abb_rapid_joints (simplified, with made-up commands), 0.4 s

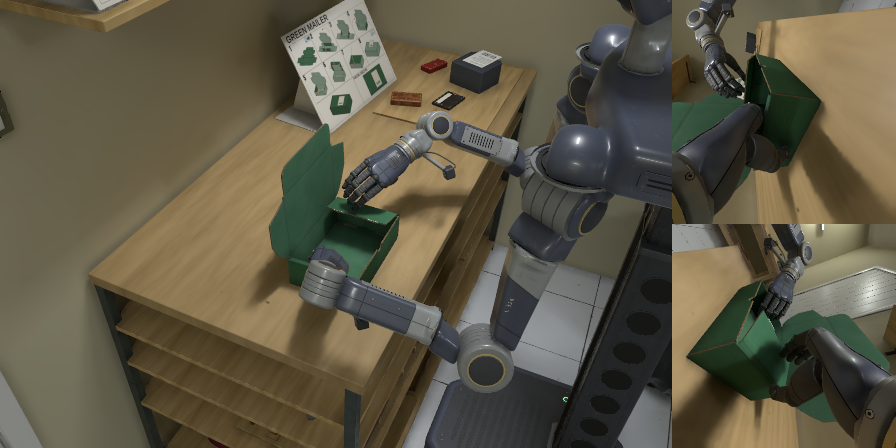R joints 35 24 -57 101 57 -56 -72, 499 14 912, 57 28 -77, -1 94 34, 47, tips 15 16 124, 20 77 126, 4 78 125, -12 79 122, -28 81 109. L joints 62 29 -48 86 73 -87 -115, 497 239 847, 56 -16 -81, 16 98 -8, 3, tips 11 -42 121, 21 -61 124, 3 -59 126, -12 -59 121, -28 -60 109. Torso joints 567. Base. Camera 71 1046 1762, 33 -70 -64, -90 -43 0
T_ROB_R: MoveAbsJ [34.7,23.6,-56.7,100.8,56.7,-56.5,-72.1], v10, fine, tool0;
T_ROB_R: g_MoveTo 46.9;
T_ROB_R: Set_thumb [15.0,15.8,124.1];
T_ROB_R: Set_index [20.5,77.4,125.5];
T_ROB_R: Set_middle [4.4,78.0,125.3];
T_ROB_R: Set_ring [-12.1,79.3,121.5];
T_ROB_R: Set_little [-27.7,81.2,109.0];
T_ROB_L: MoveAbsJ [61.6,29.0,-48.3,85.8,72.8,-87.4,-115.2], v10, fine, tool0;
T_ROB_L: g_MoveTo 3.4;
T_ROB_L: Set_thumb [11.3,-41.7,121.2];
T_ROB_L: Set_index [20.5,-61.0,123.8];
T_ROB_L: Set_middle [3.2,-59.4,125.6];
T_ROB_L: Set_ring [-12.4,-59.2,121.3];
T_ROB_L: Set_little [-28.4,-59.6,108.8];
Set_torso [566.8];
Set_base [0.0,0.0,0.0];

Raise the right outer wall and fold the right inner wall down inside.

T_ROB_R: MoveAbsJ [27.8,27.9,-60.1,98.4,41.0,-59.9,-63.8], v100, fine, tool0;
T_ROB_R: g_MoveTo 48.3;
T_ROB_R: Set_thumb [14.5,15.2,124.0];
T_ROB_R: Set_index [21.5,80.8,125.6];
T_ROB_R: Set_middle [4.4,77.6,124.8];
T_ROB_R: Set_ring [-12.1,79.2,121.5];
T_ROB_R: Set_little [-27.7,81.3,108.9];
T_ROB_L: MoveAbsJ [61.0,29.1,-48.6,84.2,72.3,-86.8,-115.7], v20, fine, tool0;
T_ROB_L: g_MoveTo 0.0;
T_ROB_L: Set_thumb [18.1,-63.2,111.6];
T_ROB_L: Set_index [20.3,-50.1,120.1];
T_ROB_L: Set_middle [4.1,-49.6,121.6];
T_ROB_L: Set_ring [-11.5,-55.8,120.1];
T_ROB_L: Set_little [-27.6,-58.2,108.5];
Set_torso [566.0];
Set_base [-0.1,0.0,0.0];
